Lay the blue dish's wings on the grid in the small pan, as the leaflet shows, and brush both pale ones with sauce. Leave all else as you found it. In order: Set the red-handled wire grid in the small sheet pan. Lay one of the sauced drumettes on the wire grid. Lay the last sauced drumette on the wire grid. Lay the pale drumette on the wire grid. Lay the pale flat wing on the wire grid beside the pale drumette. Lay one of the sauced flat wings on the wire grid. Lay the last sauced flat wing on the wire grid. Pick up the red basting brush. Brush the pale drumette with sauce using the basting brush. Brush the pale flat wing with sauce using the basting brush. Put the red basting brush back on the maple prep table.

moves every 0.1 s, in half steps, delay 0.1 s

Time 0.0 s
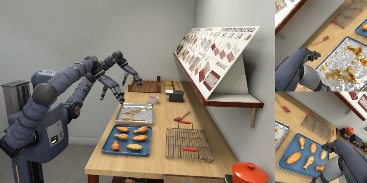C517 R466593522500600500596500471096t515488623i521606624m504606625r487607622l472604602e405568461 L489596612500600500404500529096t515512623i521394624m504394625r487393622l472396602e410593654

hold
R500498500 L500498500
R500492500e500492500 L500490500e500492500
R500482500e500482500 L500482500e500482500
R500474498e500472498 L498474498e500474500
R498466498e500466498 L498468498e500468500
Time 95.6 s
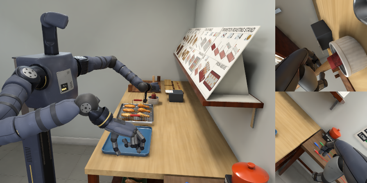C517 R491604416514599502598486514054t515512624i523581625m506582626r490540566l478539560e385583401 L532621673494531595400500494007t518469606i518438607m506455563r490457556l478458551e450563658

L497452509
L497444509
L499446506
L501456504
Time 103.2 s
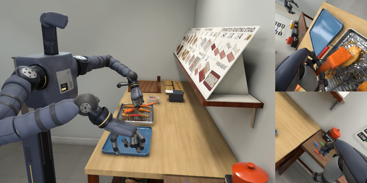C517 R491604416514599502598486514054t515512624i523581625m506582626r490540566l478539560e385583401 L503627577533594497507500600007t518469606i518438608m506455563r490457556l478458551e443562662

L572514495502500520500
L550510495503500516500i501505498
L522516498501500504500t500495497i501506497
L506520501499500492500
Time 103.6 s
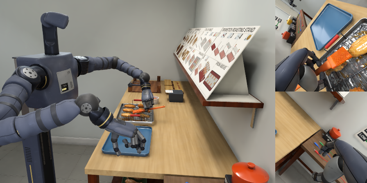C517 R491604416514599502598486514054t515512624i523581625m506582626r490540566l478539560e385583401 L516630576520598499507500600007t518469606i518438608m506455563r490457556l478458551e456564655

L509514503
L516502499
L524498498500500498500
L524498498
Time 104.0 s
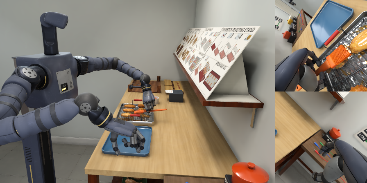C517 R491604416514599502598486514054t515512624i523581625m506582626r490540566l478539560e385583401 L519632576524597498507501600007t518469606i518438608m506455563r490457556l478458551e457565654

L522496498
L518496499t500498499i501504499
L504498499502500498500t499499499i500503499m500500502r500501501l501500501
L488502502r500501502l501501502
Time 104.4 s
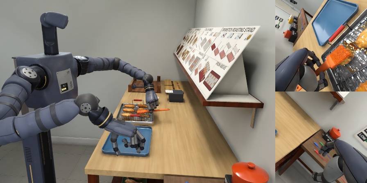C517 R491604416514599502598486514054t515512624i523581625m506582626r490540566l478539560e385583401 L523631575524597498507500600007t518469606i518438608m506455563r490457556l478458551e459566652

L478502502m500500503r500501503
L474502501i501504498l500501502
L474502503
L480502504
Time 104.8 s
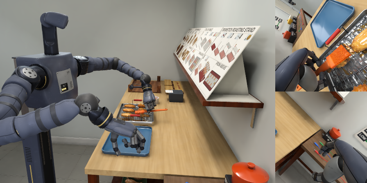C517 R491604416514599502598486514054t515512624i523581625m506582626r490540566l478539560e385583401 L519632576525597498507500600007t518469606i518437608m506456566r490458559l478460553e457565654

L496500501498500498500
L514498498
L522498498
L524498498
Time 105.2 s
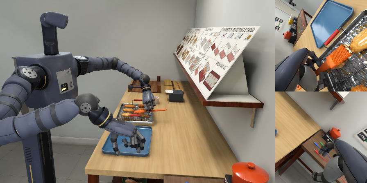C517 R491604416514599502598486514054t515512624i523581625m506582626r490540566l478539560e385583401 L519632576526597498507501600007t518469606i518437608m506455566r490458559l478460553e456565654

L524498498
L520496498
L502498500502500498500
L486500501
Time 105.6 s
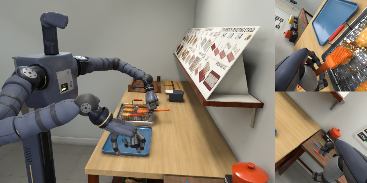C517 R491604416514599502598486514054t515512624i523581625m506582626r490540566l478539560e385583401 L523631575526597498507501600007t518469606i518437608m506455566r490458559l478460553e459566652

L476502502
L476502502
L476502502
L480502502
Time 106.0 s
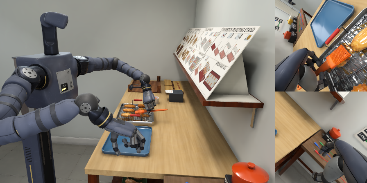C517 R491604416514599502598486514054t515512624i523581625m506582626r490540566l478539560e385583401 L519632576527596498507500600007t518469606i518437608m506455566r490458559l478460553e457565654

L496500501
L510498500
L512498500
L506500499
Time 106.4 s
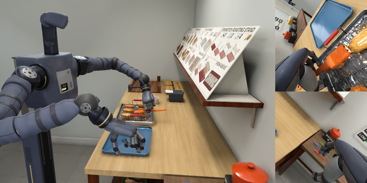C517 R491604416514599502598486514054t515512624i523581625m506582626r490540566l478539560e385583401 L518632576527596498507500600007t518469606i518437608m506455566r490458559l478460553e456565655

hold
L500500500500500498500
hold
hold
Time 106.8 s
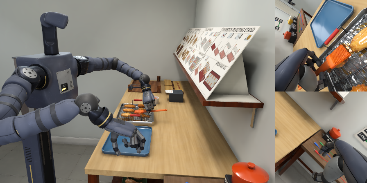C517 R491604416514599502598486514054t515512624i523581625m506582626r490540566l478539560e385583401 L519632576527596498507500600007t518469606i518437608m506455566r490458559l478460553e456566654

L510498498
L520496498e513494492
L524496498
L522494498
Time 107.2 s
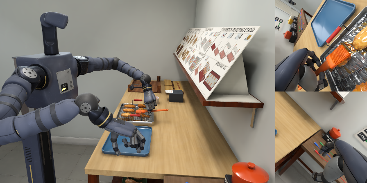C517 R491604416514599502598486514054t515512624i523581625m506582626r490540566l478539560e385583401 L521631575527596498507500600007t518469606i518437608m506455566r490458559l478460553e457565653

L516484499501500504500
L514470499500500510500
L520462500500500512500
L530460499501500514500
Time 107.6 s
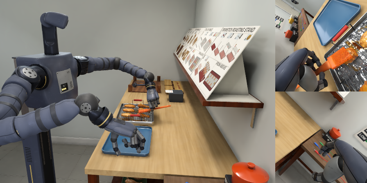C517 R491604416514599502598486514054t515512624i523581625m506582626r490540566l478539560e385583401 L525627575523597498507500600007t518469606i518437608m506455566r490458559l478460553e460565651

L534460496501500514500
L530464497502500512500
L518478499501500508500
hold
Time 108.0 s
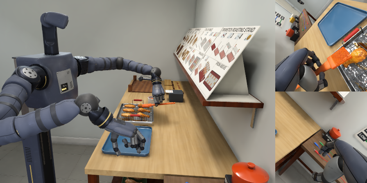C517 R491604416514599502598486514054t515512624i523581625m506582626r490540566l478539560e385583401 L531620575514599499507500600007t518469606i518437608m506455566r490458559l478460553e466564646

hold
hold
hold
Lt500499500m500500501
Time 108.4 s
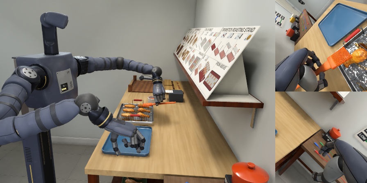C517 R491604416514599502598486514054t515512624i523581625m506582626r490540566l478539560e385583401 L531619575513599499507500600007t518469606i518437608m506455566r490458559l478460553e467563645

L488500500500500498500
L468502502499500494500
L438506505500498490500
L408512508499500486500
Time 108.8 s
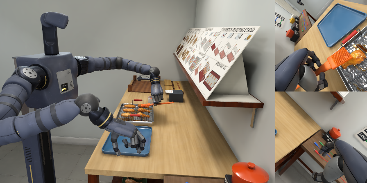C517 R491604416514599502598486514054t515512624i523581625m506582626r490540566l478539560e385583401 L527620575516599499507500600008t518470607i518438608m506455567r490458559l478460553e465563648

L390514508499500484500
L381514507499500482500t500498499
L383516507499500482500
L387522506497500484500
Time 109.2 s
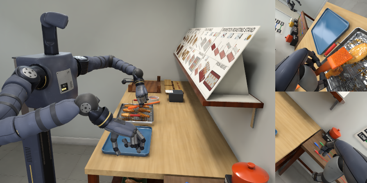C517 R491604416514599502598486514054t515512624i523581625m506582626r490540566l478539560e385583401 L504623577529596499506500600008t518470607i518438608m506455567r490458559l478460554e448562660

L411528504498500488500t500497499i501505498m500500499
L452534503t500496498m500500498r500500499l501499499
L484538501499502496500t500495498i501505497m500500497r500499498
L498534500499502492500l500499498
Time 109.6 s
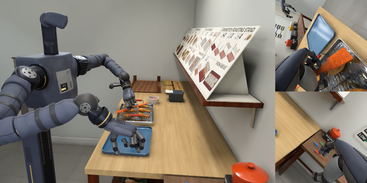C517 R491604416514599502598486514054t515512624i523581625m506582626r490540566l478539560e385583401 L489629578536593498506500600008t518470607i518439608m506455566r490458559l479459553e435560666

L506520499500500490500m500500498r500499498
L512504500
L518496499499500496500
L524494498
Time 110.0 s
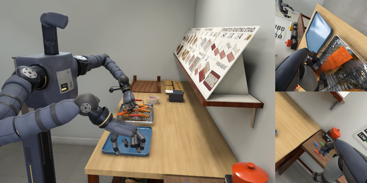C517 R491604416514599502598486514054t515512624i523581625m506582626r490540566l478539560e385583401 L491632578541591497507500600007t518470607i519439607m506455563r490457556l478459551e435560665

L526494497
L524494498
hold
L492500501
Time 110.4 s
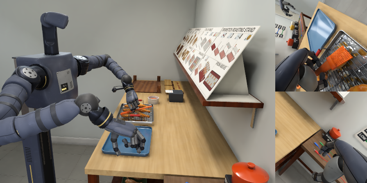C517 R491604416514599502598486514054t515512624i523581625m506582626r490540566l478539560e385583401 L496631577541591497507500600007t518470607i519439607m506455563r490457556l478459551e438561665

L480504502500500498500
L476506502
L476506502
L476506500
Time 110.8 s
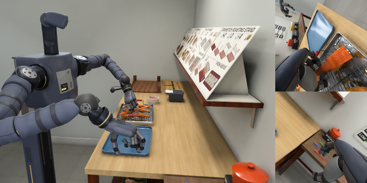C517 R491604416514599502598486514054t515512624i523581625m506582626r490540566l478539560e385583401 L493632578542591497507500600007t517470607i519439607m506455563r490457556l478459551e436560665

Lt501495497i500504499
L506498499
L520494498500500498500
L524494498t500496498i500503499
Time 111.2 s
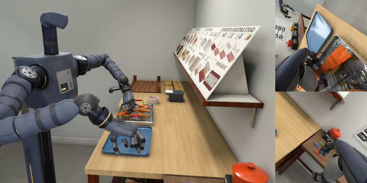C517 R491604416514599502598486514054t515512624i523581625m506582626r490540566l478539560e385583401 L491632577542591497507500600007t518469607i518439607m506455563r490457556l478459551e435560666

L522494500t499498498i500502499m500500501r500501501
L522494500m500500502l501500501
L512496500m500500503r500501502l501501502
L496500499t500498499
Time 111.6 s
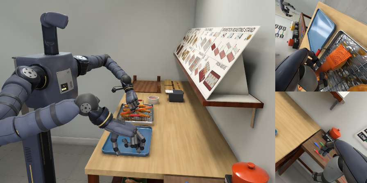C517 R491604416514599502598486514054t515512624i523581625m506582626r490540566l478539560e385583401 L496631577543590497507500600007t518469606i518438607m506456564r490458557l478459552e437561665

L482504501500500498500
L476506502
L474506503
L476504500
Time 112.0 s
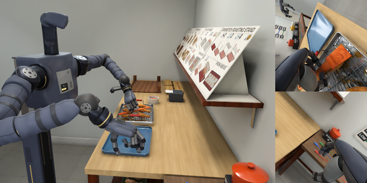C517 R491604416514599502598486514054t515512624i523581625m506582626r490540566l478539560e385583401 L493632577543590497507501600007t518469606i518438607m506455566r490458559l479460553e436560665

hold
L506498499
L518496499
L522494498502500498500
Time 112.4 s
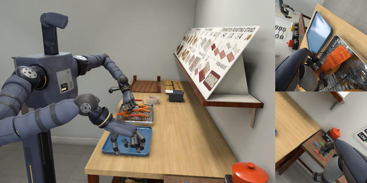C517 R491604416514599502598486514054t515512624i523581625m506582626r490540566l478539560e385583401 L491632577543590497506501600007t518469607i518438607m506455566r490458559l479460553e435560666

L524494500
L524494500
L520486498498500502500
L514474499499500508500
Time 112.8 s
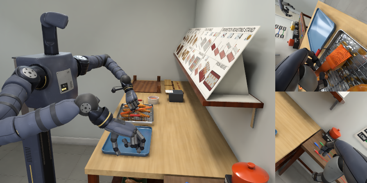C517 R491604416514599502598486514054t515512624i523581625m506582626r490540566l478539560e385583401 L496631577544590497507500600007t518469607i518438607m506455566r490458559l479460553e437561665

L516464499501500514500
L526458497501500516500
L532456498501500516500
Re500502500 L532456498503500516500e532494486
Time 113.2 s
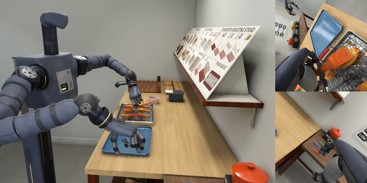C517 R491604416514599502598486514054t515512624i523581625m506582626r490540566l478539560e385583401 L501623577535594497507501600007t518469607i518438607m506455566r490458559l479460553e440561664

L524466498502500512500
hold
L500498500
hold
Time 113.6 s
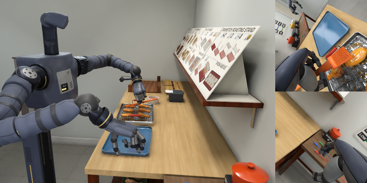C517 R491604416514599502598486514054t515512624i523581625m506582626r490540566l478539560e385583401 L504618577529596498507500600007t518469607i518438607m506455566r490458559l479460553e445560661

hold
L519488505500492502500
L542480509499484506500
L580488514500470510500
